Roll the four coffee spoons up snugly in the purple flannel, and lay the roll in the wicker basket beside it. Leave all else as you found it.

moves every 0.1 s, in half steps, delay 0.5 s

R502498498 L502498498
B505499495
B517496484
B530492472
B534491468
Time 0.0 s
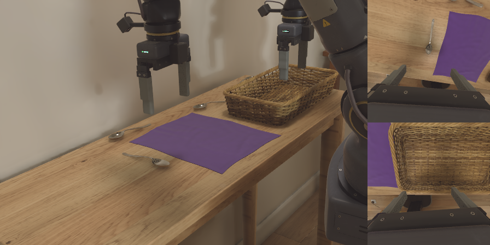C521 R567583534500600500557500582110e627478517 L489576466500600500557500582110e528482408

B527493474
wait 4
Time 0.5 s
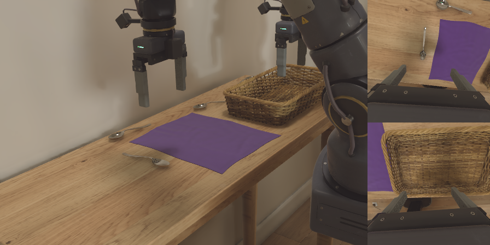C521 R567583545500600500562500578110e626478524 L484576482500600500562500578110e520482421

hold
hold
hold
R482504544500534500460 L494514492500500500460
R460510594500570500460 L486532488500498500460
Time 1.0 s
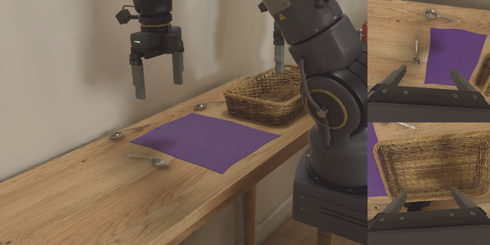C521 R567583548500600500564500577110e626477526 L484576487500600500564500577110e517482425

R451514620500588500460 L480544486500498500460
R451514620500590500500 L482542486
R453512618502590500460 L482540482500498500460
R453512618502590500460 L482540484500498500460
R451512620502590500460 L482542484500498500460
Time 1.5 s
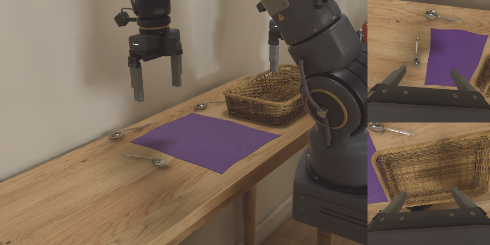C521 R563584557500600500579500561110e621479530 L482579486500600500563500577110e516483426

R451512618502588500460 L482540484500498502467
R452514612502588502460 L482538484
R456524602502584502471 L482540484502498500500
R472556568502554500500 L482540486502498500500
R486580534502522500500 L484538486
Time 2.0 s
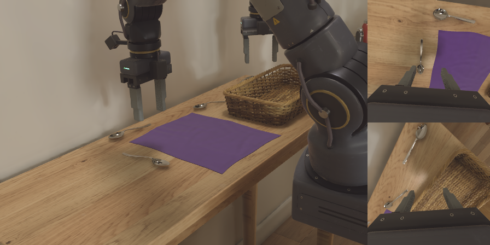C521 R551587588501600499599499485070e602491542 L477590482500600500562500578047e511487428

R498562510 L490522490
hold
R502500498
hold
hold
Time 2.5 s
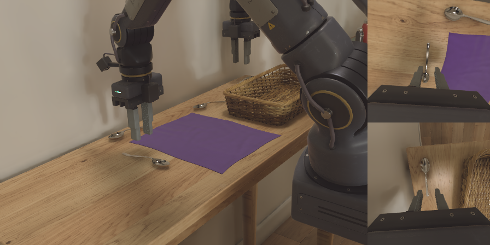C521 R542599609501600499576499435029e587510552 L472601479500600500561500579029e507491430

hold
hold
hold
R502496496 L502498498
hold
hold
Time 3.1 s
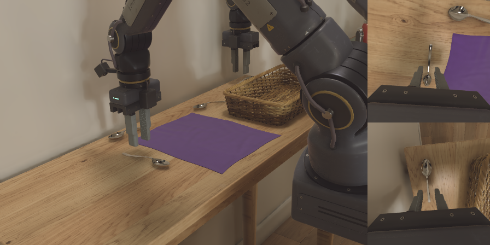C521 R542602609500600500576500435029e587511553 L471602478500600500561500579029e506491430

hold
L500524498
L500546498
L500552498
L502542500
L502528500
L502514500500500500472
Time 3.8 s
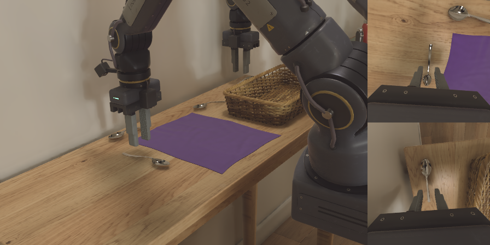C521 R542601609500600500576500435029e587511553 L471603478500600500561500579029e506492430

L502508498
L502506498
hold
hold
L502508500
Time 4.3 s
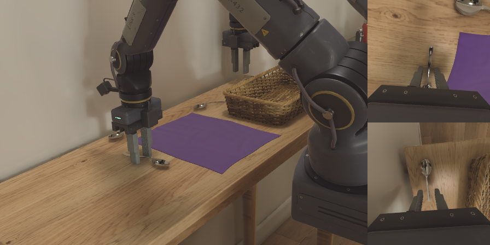C521 R542602609500600500576500435029e587511553 L471613478500600500561500579029e502496434

hold
hold
hold
L502470500
L506434502500502500500
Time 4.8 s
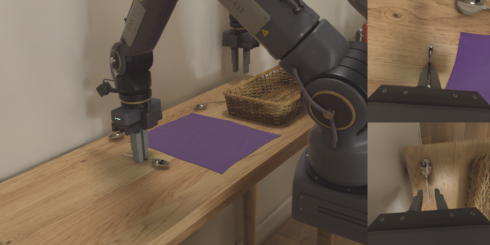C521 R542602609500600500576500435029e587511553 L471613478500600500561500579006e502496434

L518426508500516500500
L534446516500536500500
L552476526500558500500
L566494534500572500500
L576502538500580500500
L578502538500582500500
L578502538500582500500
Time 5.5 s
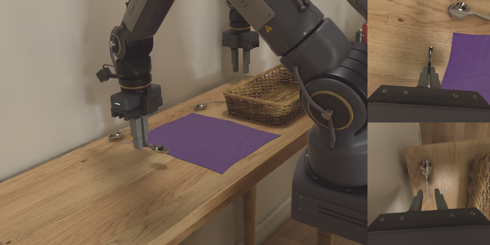C521 R542601609500600500576500435029e587511553 L474602479500600500567500575006e507491430

L576502538500582500500
L576502538500582498500
L576502538500582498500
L576502538502580500500
L572502536502576500500
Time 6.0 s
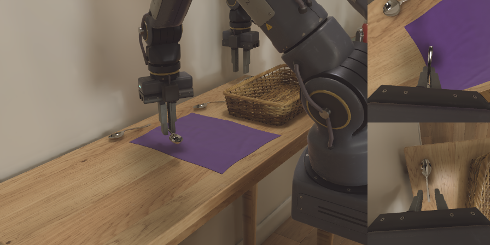C521 R542602609500600500576500435029e587511553 L491601488500600500598500518006e509490433

L546502522500548500500
hold
L502498500
hold
L500498498502500500500
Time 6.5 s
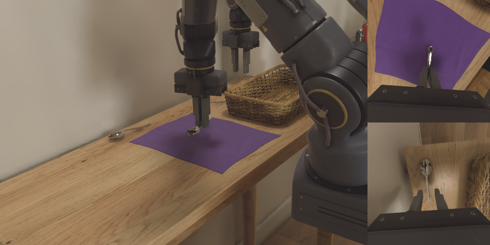C521 R542602609500600500576500435029e587511553 L510601499500600500585500448006e509492439

hold
L500516498500500500500
L500546498
L502556498e482532530
L502540498
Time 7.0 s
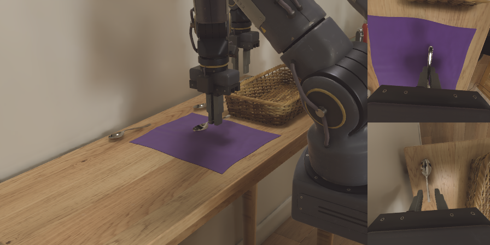C521 R542602609500600500576500435029e587511553 L514602501500600500577500436006e509492441

L500518498500500500512
L500506498
L500502498
hold
hold
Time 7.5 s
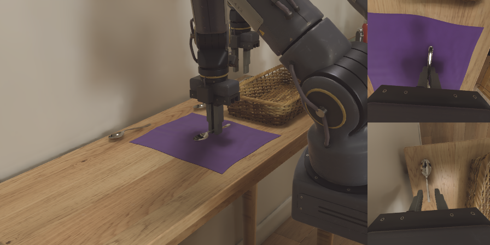C521 R542602609500600500576500435029e587511553 L514610501500600500577500436006e507497445

hold
hold
hold
L500462498
L496430500502500500510
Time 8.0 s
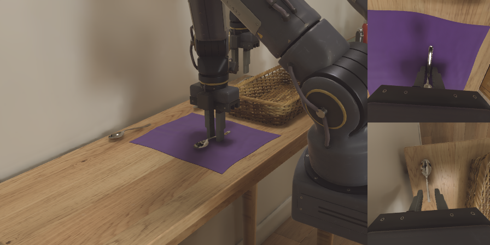C521 R542602609500600500576500435029e587511553 L514612501500600500577500436018e506497446

L478428506502502502500
L456454514
L426478526500504502500
L404496534502504502500
L390502538502506502500
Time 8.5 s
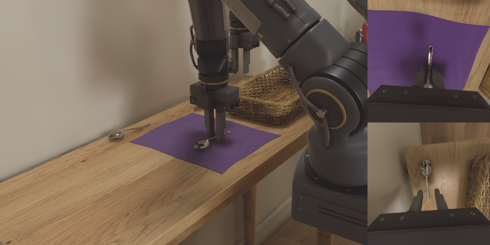C521 R542602609500600500576500435029e587511553 L514607501500600500577500436018e508494442

L392504536502506502500
L392502538502506504500
L390504538504504504500
L394504538504506504500
L398502536
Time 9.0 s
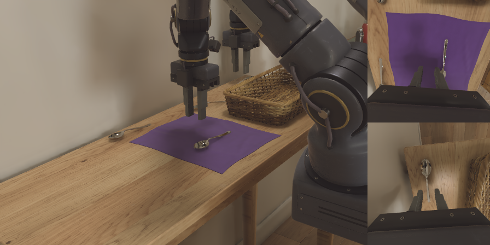C521 R542602609500600500576500435029e587511553 L497599507499600501575501434028e503499441

L434500524502504504500
L476500508
hold
hold
L500526502500496500500
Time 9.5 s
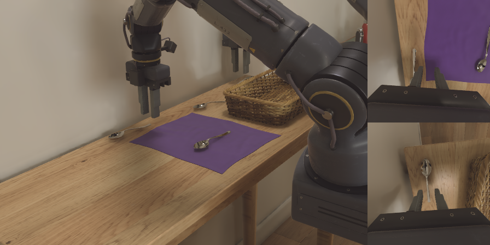C521 R542602609500600500576500435029e587511553 L469600517497600503571504430028e495513448

L500552502500494500500
L500560502500494500500
L498544500502498500472
L500526500
L500510498500500500500
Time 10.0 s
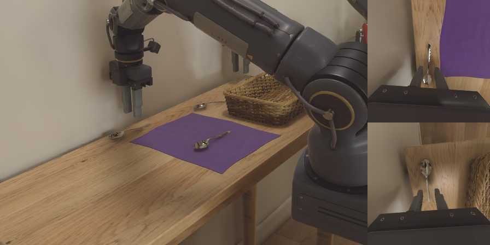C521 R542602609500600500576500435029e587511553 L463600519496600504570505429028e495515450

hold
hold
hold
hold
hold
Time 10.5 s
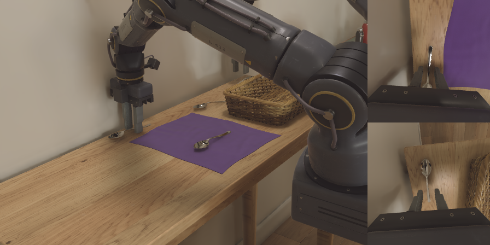C521 R542602609500600500576500435029e587511553 L463612520496600504572505431027e493520452

hold
L504462496
L510430494
L530430486
L554456478500498500500
L578480470e516452470
L598492462500496500500
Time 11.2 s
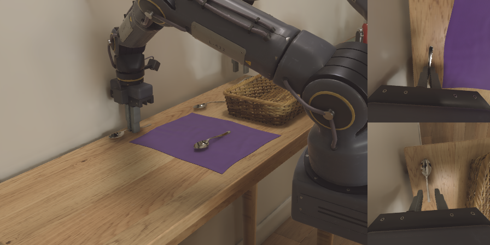C521 R542602609500600500576500435029e587511553 L463612520496600503572505431006e493519452

L606500458
L610498458500496498500
L610498458500496498500
L606498458498496500500
L608500458498496500500
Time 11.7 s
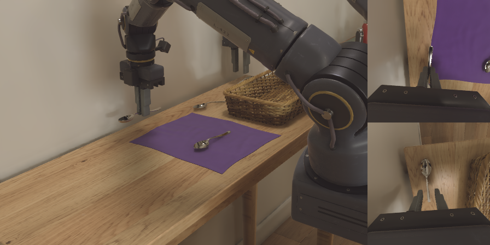C521 R542602609500600500576500435029e587511553 L475600515496600504573506432006e498505444

L602500462
L564500476500498498500
L526498488
hold
hold
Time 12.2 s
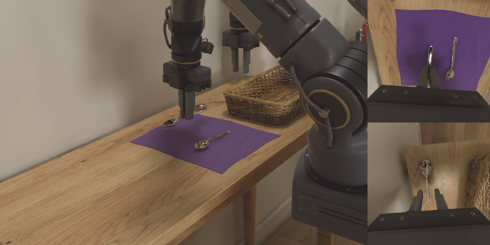C521 R542602609500600500576500435029e587511553 L503600505495600503576506435006e508493440

L502530500
L502556500
L502554498
L500530498502500500512
L500512498
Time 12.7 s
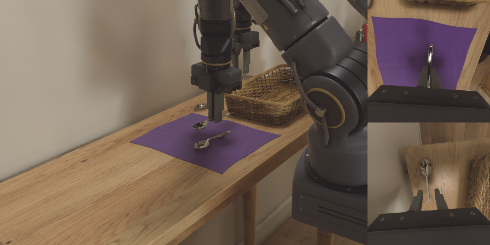C521 R542602609500600500576500435029e587511553 L514600500496600503576505436006e511490439

L500504498
hold
hold
hold
hold
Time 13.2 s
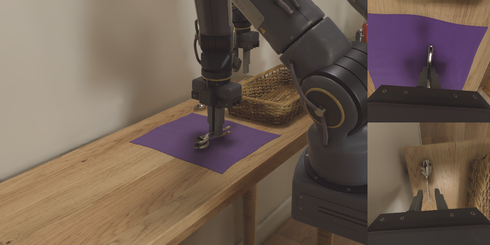C521 R542602609500600500576500435029e587511553 L514610501496600504576505436006e509494445

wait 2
L498462496
R502496498 L490428492500500500510
L466424476
L438450458498500500500
R500498498 L412464442498500498500
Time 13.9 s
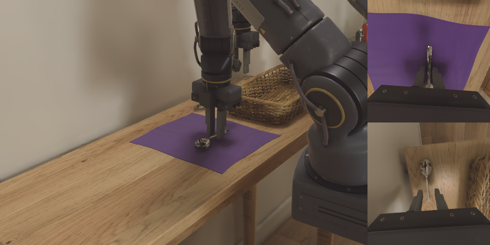C521 R542602609500600500576500435029e587511553 L514610501496600504576505436018e509494445

R500496498 L402470436498500498500
L398474432498500498500
R500496498 L396474430498500498500
L398474432
R500496498 L396472432498500500500
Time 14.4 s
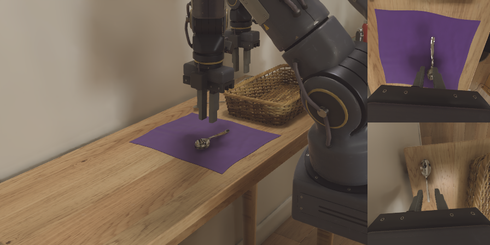C521 R542601609500600500576500435029e587511553 L505596495496600503576505436028e509489430

L396472432498500498500
L396472432498500498500
R502496500 L398474432
L406476436498500500500
L440484458e480520486
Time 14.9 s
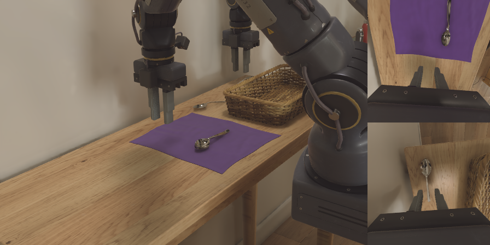C521 R542601609500600500576500435029e587510553 L479590479498600502576503436028e506489415

L478494484e488512494
hold
hold
L502498500
hold
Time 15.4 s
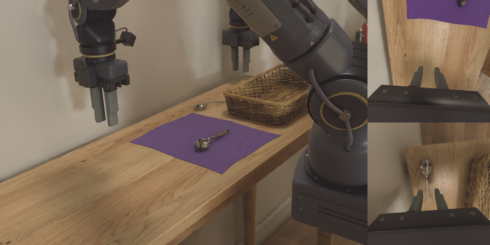C521 R542600609500600500576500435029e587510553 L453583462500600501576500436028e502493409

R502514500
R504540502500502500500
R504556504
R504552504
R502534500502500500472
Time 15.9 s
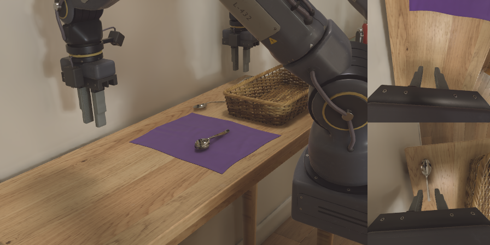C521 R542600609500600500576500435029e587510553 L452583461500600500576500435028e502493409

R500516498
R500504498
hold
hold
hold
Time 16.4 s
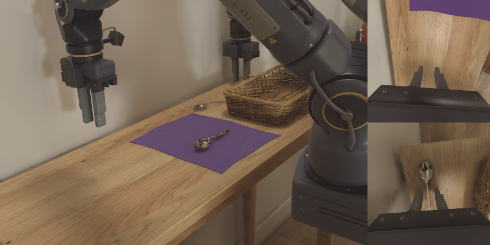C521 R542612610501600500576499435029e585516555 L452583462500600500576500435028e502493409

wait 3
R502462498
R502426498
R502402498500500502500
R500410494498498500500
R496424480500484500500
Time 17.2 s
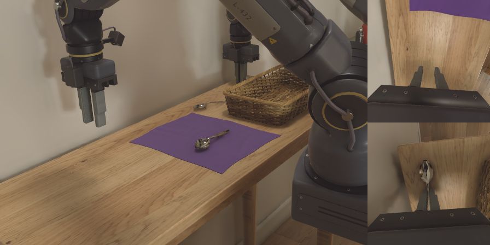C521 R542612610501600500576500435006e585516555 L452583461500600500576500435028e502493409

R490448458500468500500
R486472434500446500500e518462478
R480488414500428500500
R478500402500418500500
R476502398500416500500
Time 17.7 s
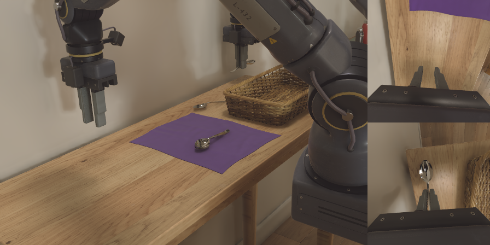C521 R542594609500600500577500436006e588506551 L452583461500600500576500435028e502493409

R476502398498418500500
R476502400498418500500
R476502400500418498500
R476502400500420500500
R476502398500418500500
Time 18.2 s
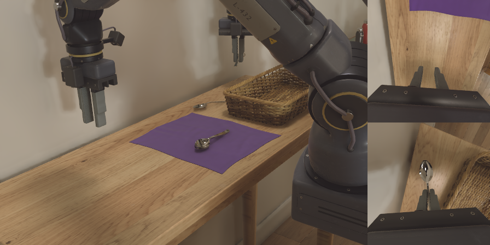C521 R537589590500600501599500487006e593496544 L452583461500600500576500435028e502493409

R478502402500418500500
R478502398498416500500
R478502400498420500500
R476502400500418500500
R476502402500418500500e478506494
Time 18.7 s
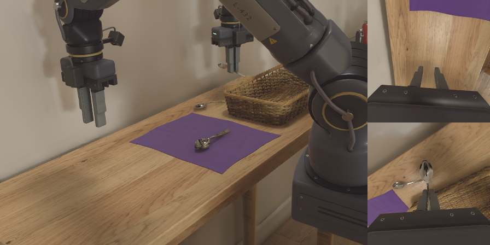C521 R530590564500600500583500556006e593492538 L452583461500600500576500435028e502493409

R476502400500418500500e476510494
R478502400498420500500
R476502398498418500500
R478502400500418500500
R478504400500418502500
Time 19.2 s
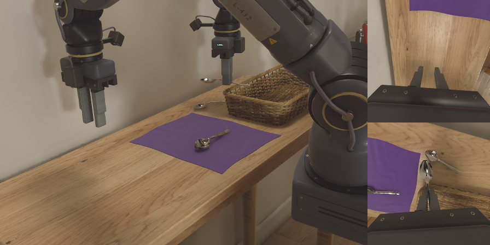C521 R524591539500600500523500597006e590491535 L452583461500600500576500435028e502493409

R478508404500422502500
R484528430498442500500
R492544460500466500500
R498536484500486500500
R502514494
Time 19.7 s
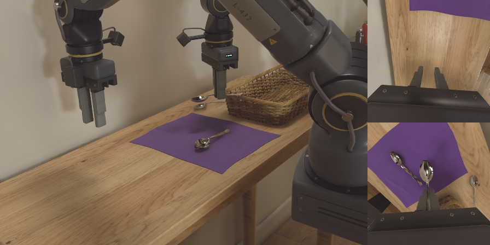C521 R517592511500600500446500584006e581494531 L452583461500600500576500435028e502493409

hold
hold
hold
hold
R502498502
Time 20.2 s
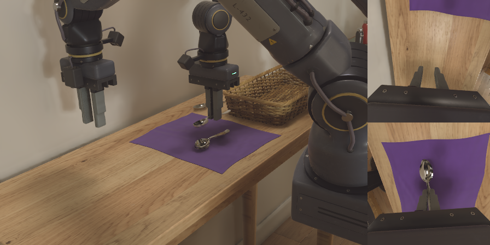C521 R514599500500600500423500564006e573499529 L452583461500600500576500435028e502493409

R502498504
hold
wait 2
R504530500
R504558500
R504554500
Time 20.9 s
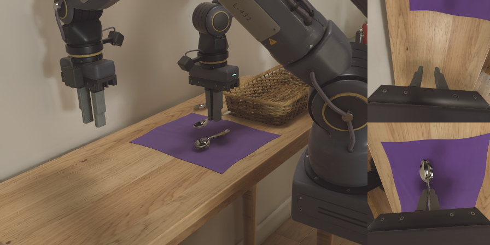C521 R514599501500600500424500565006e574498529 L452583461500600500576500435028e502493409

R502528500500500502512
R502510500
R502504500
hold
R502500500
hold
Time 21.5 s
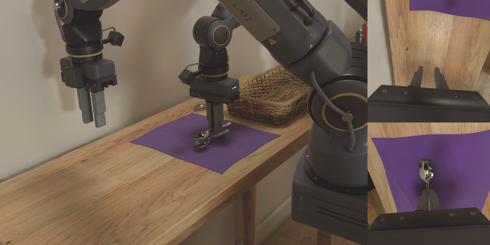C521 R514608501500600500424500565006e570502529 L451583461500600500576500435028e502493409

hold
hold
hold
R502462500
R502424502
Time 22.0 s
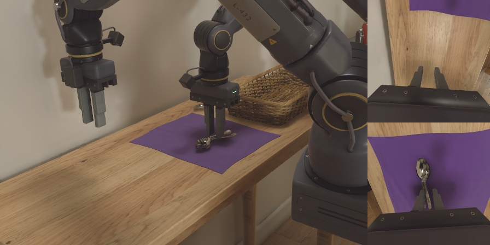C521 R514609501500600500424500565018e569503529 L452583461500600500576500435028e502493409

R502402506
R504410516500500500510
R506436546500506498500e538484524
R508466578500510500500
R508492608500514500500
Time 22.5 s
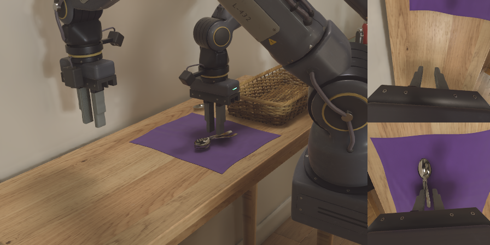C521 R514602501500600500424499565018e573499529 L451583461500600500576500435028e502493409

R511498622500516500500
R511500628500518500500
R513500628500518500500
R511498628500518500500
R511500628500518500500
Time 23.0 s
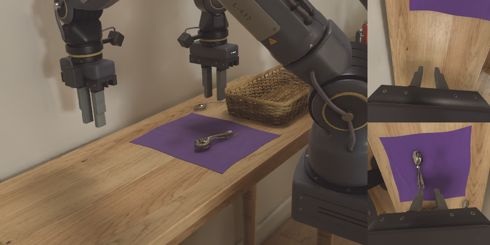C521 R515589515500600500428499569028e583495535 L452583461500600500576500435028e502493409

R511504622500516500500
R510514604500514500500
R506546570502510500500
R504574534
R502562508
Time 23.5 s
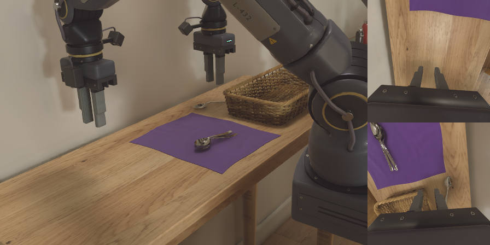C521 R517589551500600499441500580028e589499544 L452583461500600500576500435028e502493409

hold
hold
hold
hold
hold
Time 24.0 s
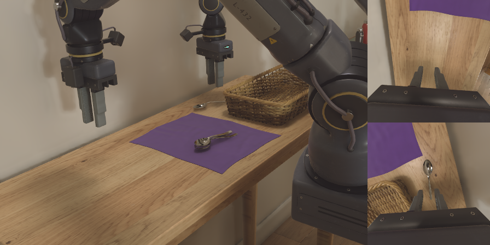C521 R518601564500600500445500584028e587507550 L452583461500600500576500435028e502493409

R502500498
R500500496
hold
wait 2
R500526498500498500500
R498552496500496500500
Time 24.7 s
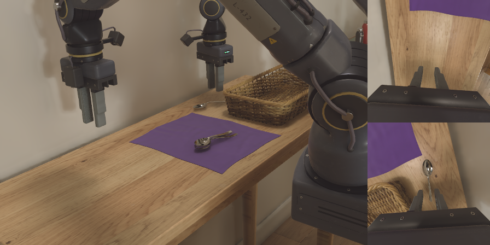C521 R518601563500600500445500584028e587507550 L452583461500600500576500435028e502493409

R500558498
R502544500500498502472
R502524500500500502500
R502510498
hold
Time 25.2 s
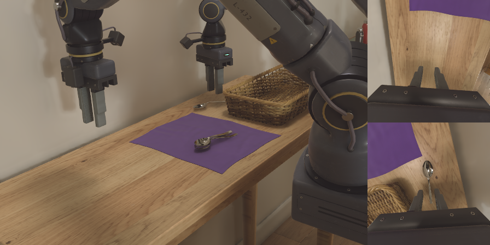C521 R518606563500600500444500583028e585509551 L452583461500600500576500435028e502493409

hold
hold
hold
hold
R502462500
